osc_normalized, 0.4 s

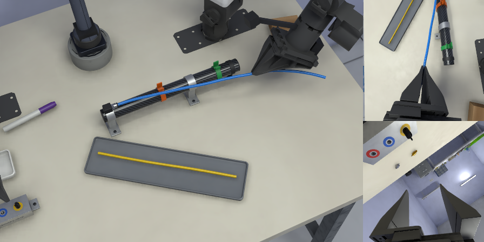R 352 -305 123, 89 25 -39, -7 90 42, 75. L 277 288 115, 8 -53 -84, -93 26 -25, 4. Camera 872 -133 1101, -48 20 -86, 41 91 -2

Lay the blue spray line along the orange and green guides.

[0.000, 0.000, 0.000, 0.000, 0.000, 0.000, -1.00, -0.332, 0.052, 0.052, -0.141, -0.051, 0.378, 0.94]
